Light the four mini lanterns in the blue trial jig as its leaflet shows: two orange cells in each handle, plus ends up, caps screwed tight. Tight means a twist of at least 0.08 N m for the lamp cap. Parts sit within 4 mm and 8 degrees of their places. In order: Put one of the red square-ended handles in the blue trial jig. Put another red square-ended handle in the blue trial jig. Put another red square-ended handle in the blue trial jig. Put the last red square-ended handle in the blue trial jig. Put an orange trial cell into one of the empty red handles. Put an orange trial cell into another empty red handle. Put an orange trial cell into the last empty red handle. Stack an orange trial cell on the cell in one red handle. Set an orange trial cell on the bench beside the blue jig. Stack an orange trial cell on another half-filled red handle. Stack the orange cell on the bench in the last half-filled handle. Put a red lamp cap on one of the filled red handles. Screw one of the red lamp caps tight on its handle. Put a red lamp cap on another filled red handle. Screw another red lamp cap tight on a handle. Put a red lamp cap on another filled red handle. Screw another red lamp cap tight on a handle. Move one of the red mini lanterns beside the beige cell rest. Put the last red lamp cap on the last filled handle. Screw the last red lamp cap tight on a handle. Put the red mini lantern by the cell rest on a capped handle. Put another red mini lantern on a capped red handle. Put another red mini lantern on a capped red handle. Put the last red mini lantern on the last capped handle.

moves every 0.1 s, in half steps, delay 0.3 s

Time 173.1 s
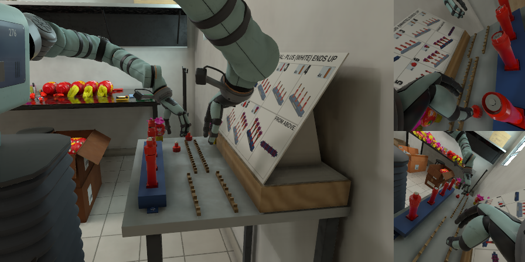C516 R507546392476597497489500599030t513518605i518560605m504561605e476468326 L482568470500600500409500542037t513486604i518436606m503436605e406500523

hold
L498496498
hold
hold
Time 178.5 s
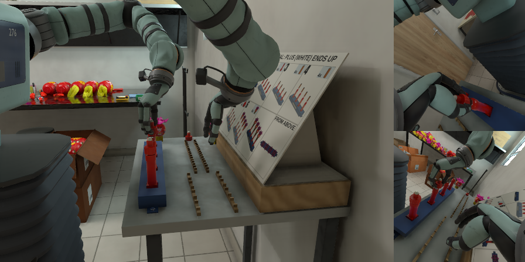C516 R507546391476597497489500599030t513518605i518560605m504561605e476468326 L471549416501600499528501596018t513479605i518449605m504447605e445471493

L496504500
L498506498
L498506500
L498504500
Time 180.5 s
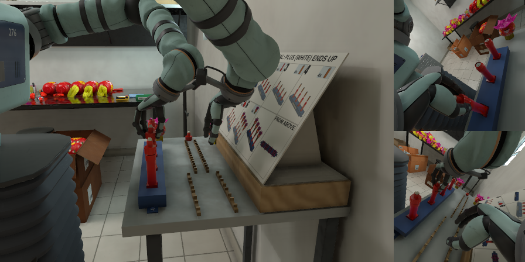C516 R507546391476597497489500599030t513518605i518560605m504561605e476468326 L471552418499600502588502453018t514478604i517449605m503447604e459472458

L498498498502612498500t499487496m500503499
L500498500502608500500
L498498500500602500500t499490498i500507498m500502500
L498498500500590500500t500497500i500503500m500501500
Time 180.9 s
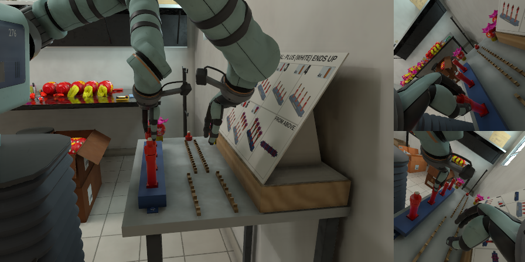C516 R507546391476597497489500599030t513518605i518560605m504561605e476468326 L471552417502600502524502403018t514478604i517449605m503447604e457462444

L496498498500572498500t501501500i500499500m500500499
L496498500500540498500t501501500i500499500m500499500
L498498502500512500500t500502500i500498500m500498500
Lt500502500i500498500m500497500
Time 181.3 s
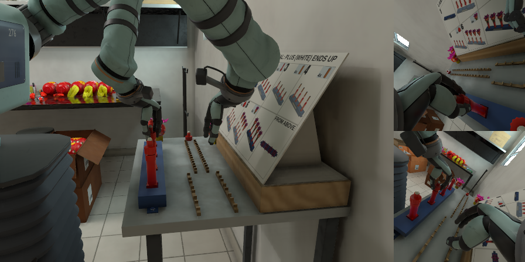C516 R507546391476597497489500599030t513518605i518560605m504561605e476468326 L472552417503600501453503412019t513479605i517448606m503446605e453453441

L498498500t500506500i500493500m500494500
Lt499507499i500490499m500492500
Lt499504500
L498498502500496500500i500495500
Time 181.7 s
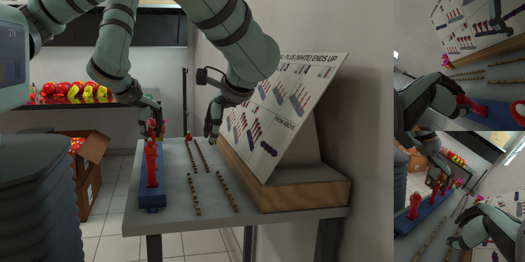C516 R507546391476597497489500599030t513518605i518560605m504561605e476468326 L472553417503600501443503418025t514482605i517445606m503443605e452451441

L498496504498470504500
L496496504497440506500
L496496502498416504500
L498496502498400502500
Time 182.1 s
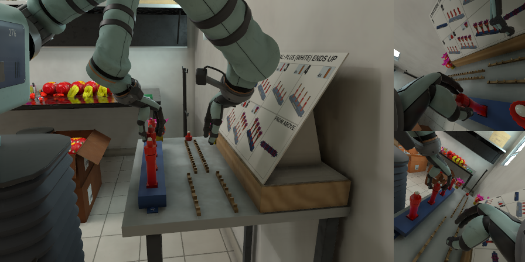C516 R507546391476597497489500599030t513518605i518560605m504561605e476468326 L471552417503600501447502415037t513486605i517436605m503436605e452451441

L498498502500392500500
L496498504500390500500
L496498502500392500500
L498498502500392500500
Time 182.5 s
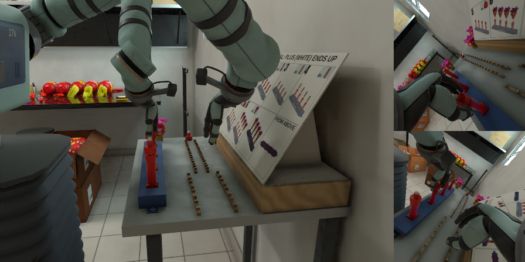C516 R507546391476597497489500599030t513518605i518560605m504561605e476468326 L471552417500600500512500401037t513486605i517436606m503436605e455457443

L498498504498392500500
L496498504498392500500
L496498504500392500500
L498500504500392500500
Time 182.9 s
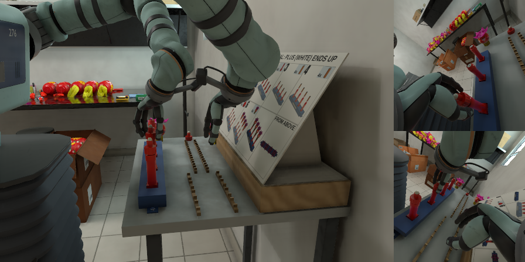C516 R507546391476597497489500599030t513518605i518560605m504561605e476468326 L471552417500600500583500444037t513486605i517436606m503436605e459467451

L498500502498392500500
L496498502498392498500
L496496502498392498500
L496496500498398500500t500496500i500504500m500502501
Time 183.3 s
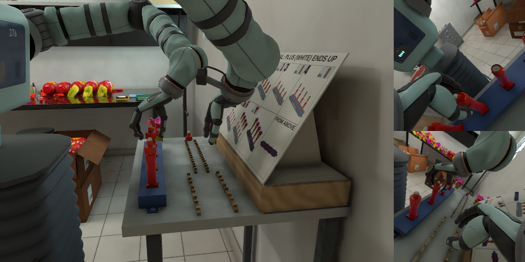C516 R507546391476597497489500599030t513518605i518560605m504561605e476468326 L471552417500600501597500524037t513486605i517436606m503436605e458474469

L496496498498410500500t500490500i500509500m500508501
L496498498498428498500t500488500i500512500m500512500
L496496498498464498500t500495499i500503499m500502499
L496496498498498498500t500490497i500507498m501502498
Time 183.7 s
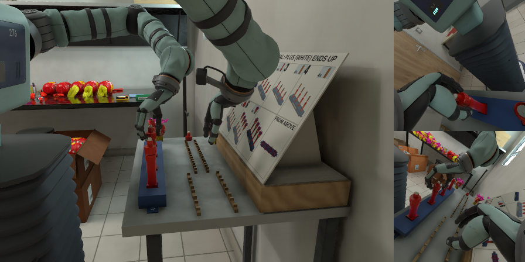C516 R507546392476597497489500599030t513518605i518560605m504561605e476468326 L471552418499600501550499586034t513484605i517438606m503437605e450477488

L498498498498532498500t501483495i500510497m501503498
L498498500500562500500t501483495i500511497m500505499
L498498500500584500500t501487496i500509497m500505499
L498498500500598500500t501486495i499511496e541502425
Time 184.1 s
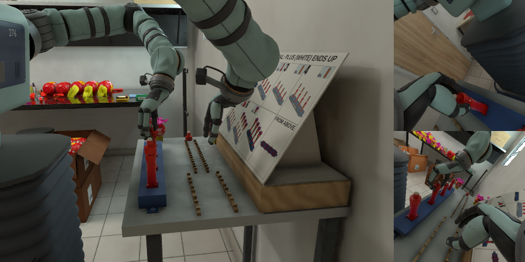C516 R507546391476597497489500599030t513518605i518560605m504561605e476468326 L470552417500600500533500594020t513476604i518444605m503443605e446475493

L498496498500606498500i499510497m500505498
L498496498502608498500
L498496498502610498500
L498496498502610498500
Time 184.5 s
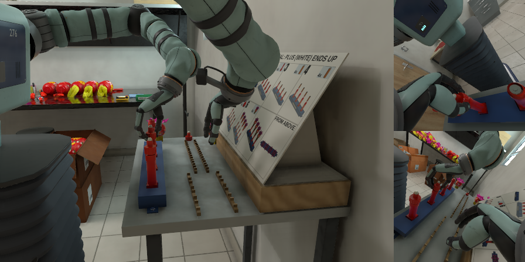C516 R507546392476597497489500599030t513518605i518560605m504561605e476468326 L470553418500600499584501554018t513475604i518445605m503443605e453477483

L498498500502610498500
L500498500502612498500
L500496500502612498500
L498496500502610498500
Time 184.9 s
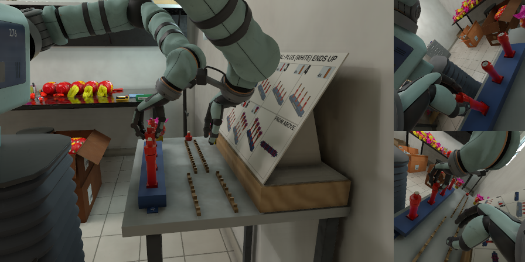C516 R507546391476597497489500599030t513518605i518560605m504561605e476468326 L471553417500600499597500474018t514474604i518445605m503444605e459473464

L498496500502610498500
L498496500502612498500
L498496500500610498500
L498496502500606498500t500490497i500508498m501504499
